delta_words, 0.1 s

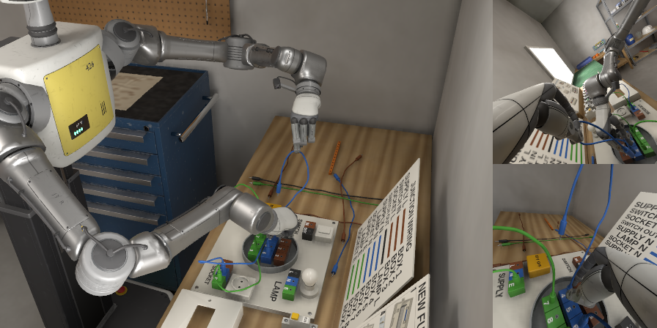R 50 906 1008, -15 92 35, 89 -3 45, 0, tips 17 40 135, 17 66 136, 7 47 73, -11 45 65. L 112 677 1059, -5 94 -33, 13 34 93, 0, tips 19 -46 123, 19 -58 124, 7 -49 68, -11 -47 60. Base. Camera 966, -2 56 83, 100 3 0

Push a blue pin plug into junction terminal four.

R right 5 up 26 near 13 cw 1 open 2t500498500i500502500m500500500r500500500 L left 2 near 5t502483492i503514492m500501500r500501500 B500500500
